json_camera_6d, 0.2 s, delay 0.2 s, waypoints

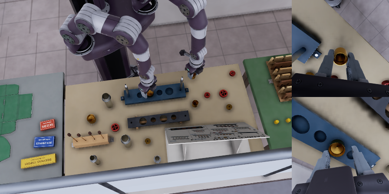R 13 -31 1427, 5 40 91, -62 73 -29, 54. L 260 -125 1462, 5 40 91, 80 -57 20, 32. Base. Camera 2162, -5 -40 -91
{"right": {"position": [0.013, -0.031, 1.427], "rotation": [0.781, 0.556, -0.287, -0.623, 0.728, -0.285], "gripper": 0.054}, "left": {"position": [0.260, -0.125, 1.462], "rotation": [-0.600, -0.719, 0.350, 0.798, -0.566, 0.205], "gripper": 0.032}, "base": [0.000, 0.000, 0.000]}

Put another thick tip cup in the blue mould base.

{"right": {"position": [-0.028, 0.036, 1.379], "rotation": [0.780, 0.555, -0.289, -0.623, 0.731, -0.277], "gripper": 0.070}, "left": {"position": [0.179, -0.145, 1.443], "rotation": [-0.675, -0.662, 0.326, 0.736, -0.634, 0.238], "gripper": 0.022}, "base": [0.000, -0.001, 0.001]}
